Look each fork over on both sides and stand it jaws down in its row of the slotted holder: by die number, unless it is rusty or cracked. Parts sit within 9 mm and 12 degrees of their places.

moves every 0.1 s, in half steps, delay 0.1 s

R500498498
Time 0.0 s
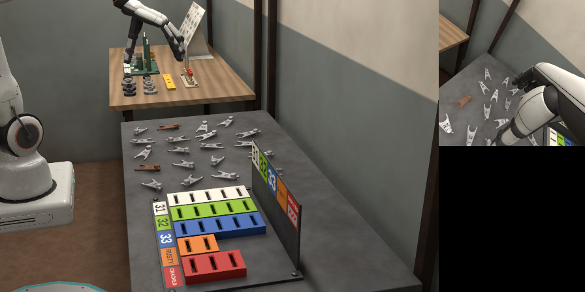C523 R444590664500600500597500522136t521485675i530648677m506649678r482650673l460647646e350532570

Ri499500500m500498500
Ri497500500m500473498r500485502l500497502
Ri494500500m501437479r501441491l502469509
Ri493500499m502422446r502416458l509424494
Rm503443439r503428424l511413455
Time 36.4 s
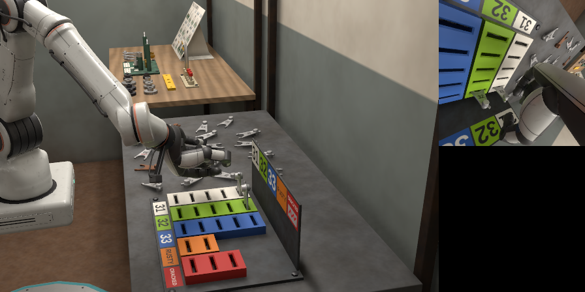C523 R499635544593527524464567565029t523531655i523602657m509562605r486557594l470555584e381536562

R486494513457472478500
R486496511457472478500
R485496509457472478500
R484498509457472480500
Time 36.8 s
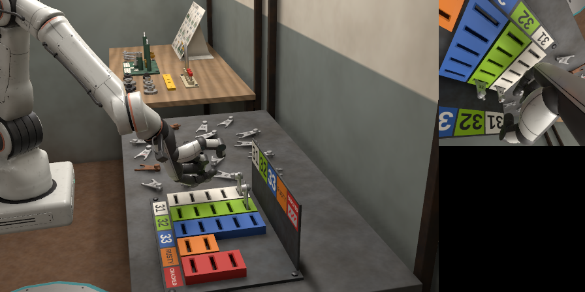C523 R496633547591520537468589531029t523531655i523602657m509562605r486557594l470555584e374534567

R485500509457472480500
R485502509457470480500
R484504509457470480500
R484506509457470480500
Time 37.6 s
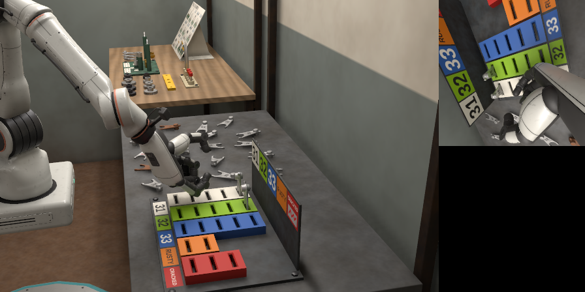C523 R489636553574526562501592460029t523531655i523602657m509562605r486557594l470555584e365532574

R491510518458472482500
R491512518456472484500
R492514520454472485500
R495512524455472487500
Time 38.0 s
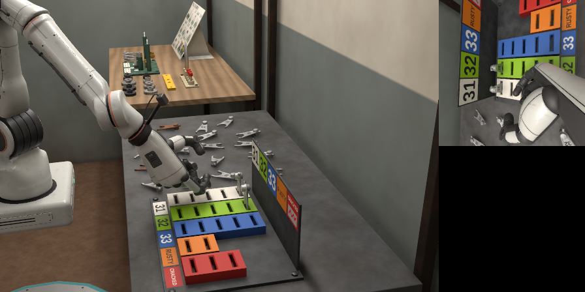C523 R487639556564538567524573436029t523531655i523602657m509562605r486557594l470555584e361531577

R496512523455474489500
R497512525453476491500
R495514527454476493500
R493514528454476495500
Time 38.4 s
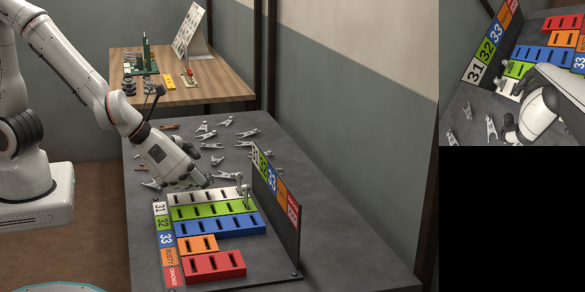C523 R485643561554556563544544422029t523531655i523602657m509562605r486557594l470555584e358531579

R491514528453476499500
R488516531452474505500
R489514527462478505500
R491512518476486503500
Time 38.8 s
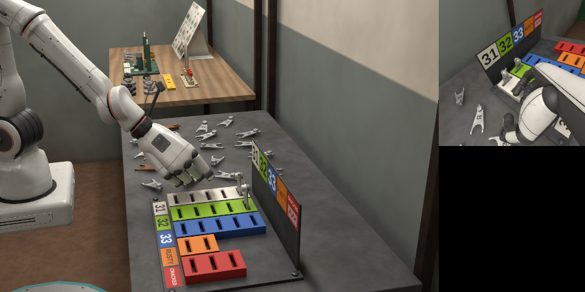C523 R483647567543577548560515421029t523531655i523602657m509562605r486557594l470555584e354531580

R490508512486492503500
R492506510489494504500
R492506510489492504500
R492504510489492506500
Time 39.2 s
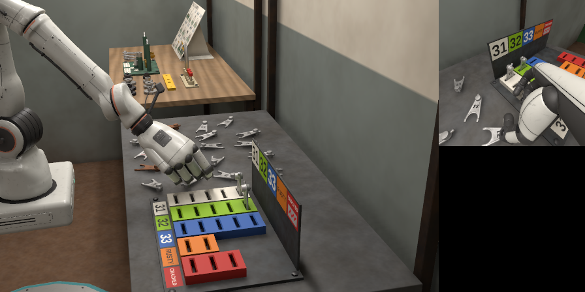C523 R481650569537584539566506425029t523531655i523602657m509562605r486557594l470555584e353531580

R492504512489492508500e496500499
R489508515485490509500
R476516531475480515500
R466516544467474521500
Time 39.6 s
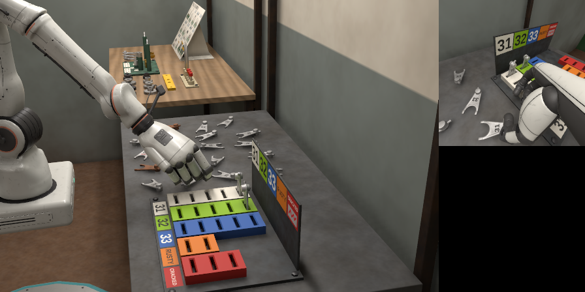C523 R479653571532588534569503428029t523531655i523602657m509562605r486557594l470555584e353532580

R471526538475480517500
R486522521486488511500
R496514509
hold
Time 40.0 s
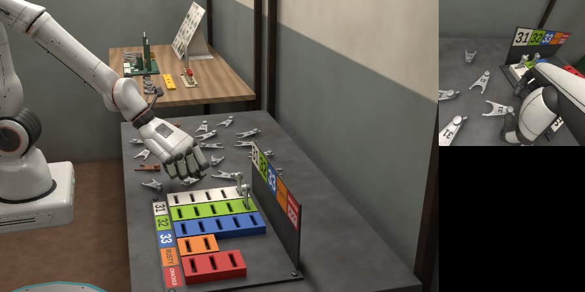C523 R473657577517596520579499438029t523531655i523602657m509562605r486557594l470555584e352531579

hold
hold
hold
hold
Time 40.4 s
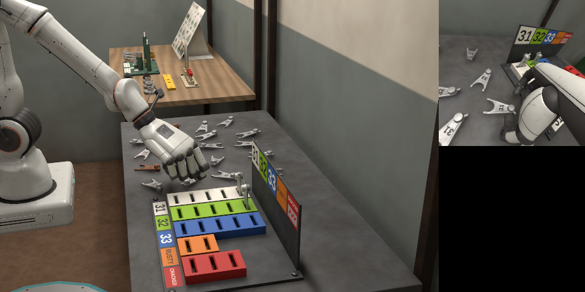C523 R473658578516597520579499439029t523531655i523602657m509562605r486557594l470555584e353531579

R500500498
hold
hold
R498508498t500501499i500499499
R498520500500498500500t501505499i501495499
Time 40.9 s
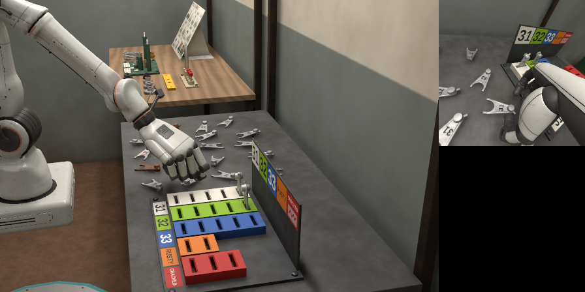C523 R473658577517597520579499439029t523531655i523602657m509562605r486557594l470555584e353531579

R498528502
R501532504t501507500i501495500
R501528506i500495500
R503520504i500495500
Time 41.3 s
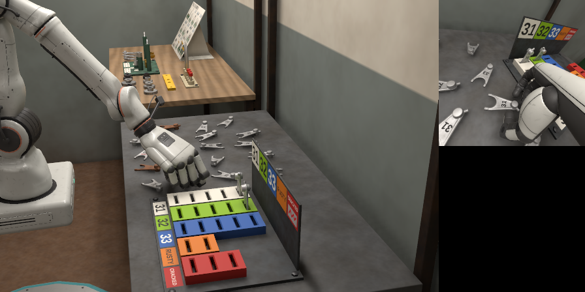C523 R473664578516597520580499440020t524537655i524596656m509562605r486557594l470555584e358531579

R500508502t500502500i500495500
Ri500496500
Rt500502501i500496501
R500502500t500502501i500496501
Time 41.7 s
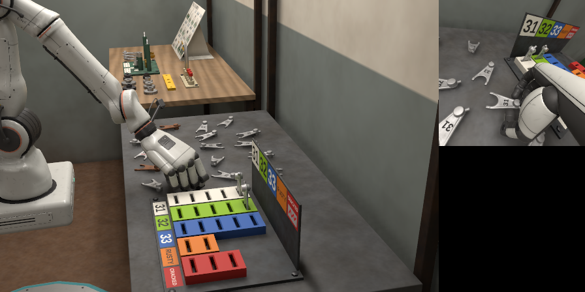C523 R473666579516597520580499440014t524540654i525591656m509562605r486557594l470555584e361531579

Rt500503501i500496501
Rt500503500i501495500
Rt500504500i501495500
Rt500501500i500498499
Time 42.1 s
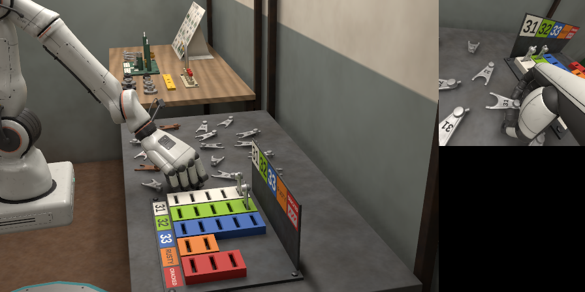C523 R473666579516597520580499439009t525543654i525586657m509562605r486557594l470555584e361531579

Rt500504498i500495497m500500497r500501497l500501497
Rt500508497i501492496m500499495r500500496l501500496
Rt501509497i502491496r500500496l501501496
Rt501511497i502490496m500500495r500500496l501501496
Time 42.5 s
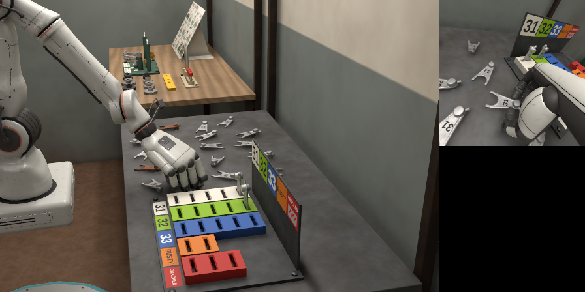C523 R473666579516597520580499439007t525544653i525584655m509561601r486557590l470556581e361531579

Rm500500495r500500496l501501496
Rr500500496
R500498500m500500496r500501496l500501497
R502484500497500495500m500500496r499501496l500501497
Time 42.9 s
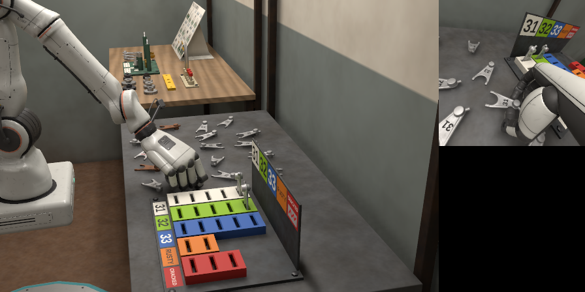C523 R473666579516597520580499439006t525545653i526584656m509561596r487557586l471557577e361531579

R504466499492496491500
R513448502479488486500t500507498i501493497m500501496r499501497l500501497
R522440506462480485500t500504499i500496499r500501497
R526444509454476483500t500505498i501495498m500502498r500502498l500501498
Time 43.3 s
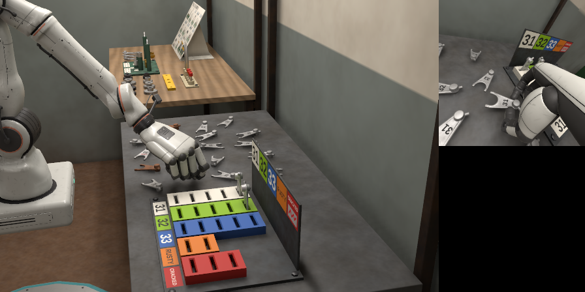C523 R476658578523597510583486445007t525545654i526584656m509562591r486558582l469558574e356531579

R530448508449474482500t500507497i501493497m500502498l500501499
R534452507449476482500t501508497i502492496r499502499
R538454507449478480500t501509497i502491496r499502499
R544456505448476476500t501510496i502490495
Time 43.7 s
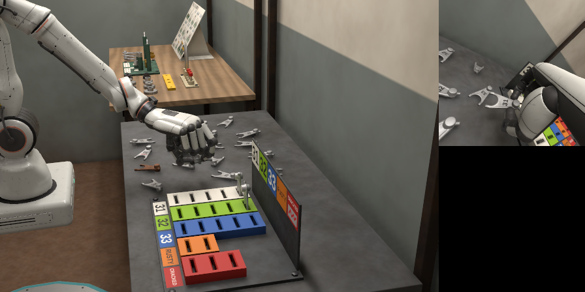C523 R483646579536591479587459472008t525545654i526584656m509564589r486560580l469560572e355531579

R547456503450476473500
R549456502452478473500t501512496i501489495
R551456502453478471500
R555456499455478468500
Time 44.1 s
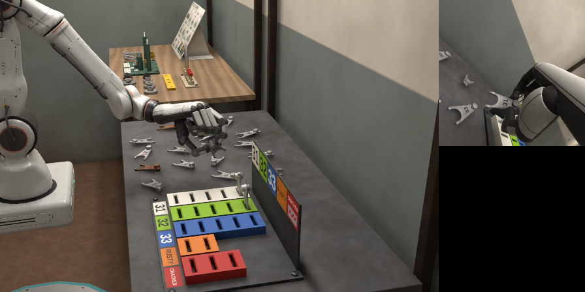C523 R495635579558569456579439506008t525545654i525584656m509564589r485561580l469560572e363532581

R556458497457478468500
R556458495461476467500
R554458493465478468500
R544464493476484474500
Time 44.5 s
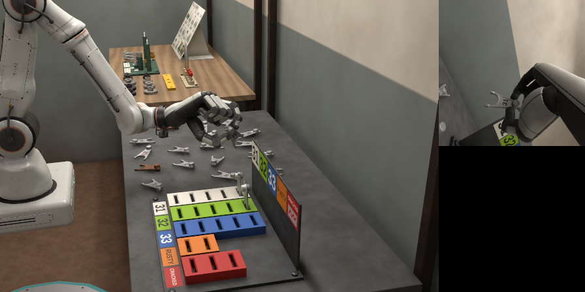C523 R508624579579538451559429539007t525545654i525584656m509564589r485561580l469560572e378534583

R529472494489492484500
R515482495
R504492497499500496500
hold
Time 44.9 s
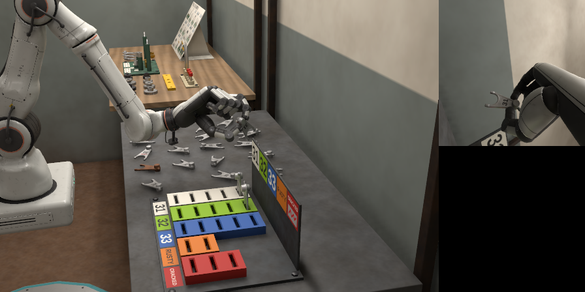C523 R515618579584526453549428548007t525545654i525584656m509564589r485561580l469560572e385536582

hold
hold
hold
R499498496
R497498496
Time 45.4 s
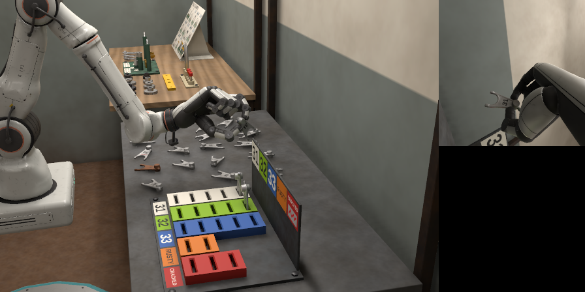C523 R514618578585526453549427549007t525545654i525584656m509564589r485561580l469560572e386536582

hold
hold
hold
R494504489498496500500
R489512478495490503500
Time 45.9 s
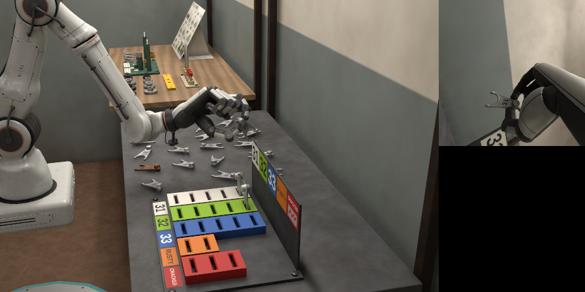C523 R514618578585526453549427548007t525545654i525584656m509564589r485561580l469560572e386536582

R484514471487480505500
R481512465481472506500
R480514461477468509500
R482514459477466509500
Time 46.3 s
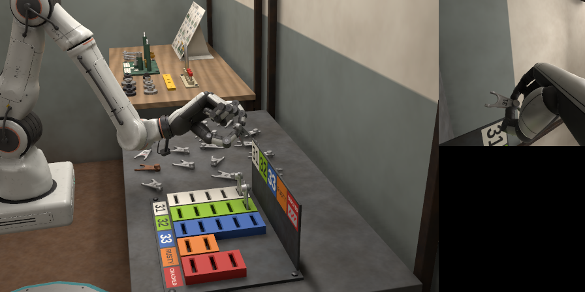C523 R511621573589524462544434561007t525545654i525584656m509564589r485561580l469560572e384536577

R479514457475464509500
R479516455473464509500
R478518453473462509500
R480520453472460512500
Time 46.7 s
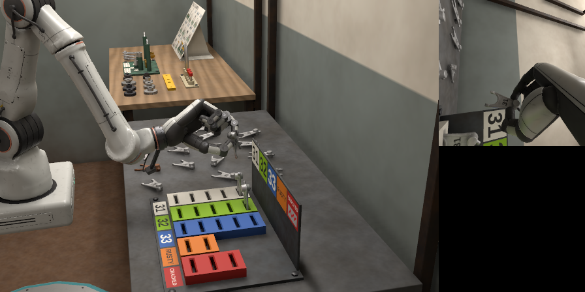C523 R507624565595524482528450582007t525545654i525584656m509564589r485561580l469560572e383536569

R481522455470458512500
R481526455468456513500
R484532458470458514500
R489538464470460512500
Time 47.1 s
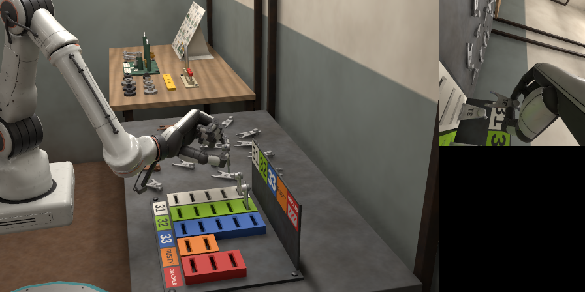C523 R503630557595530506503472596007t525545654i525584656m509564589r485561580l469560572e386539559

R493542477479472508500
R496538489491488506500
R498522498496496503500
hold
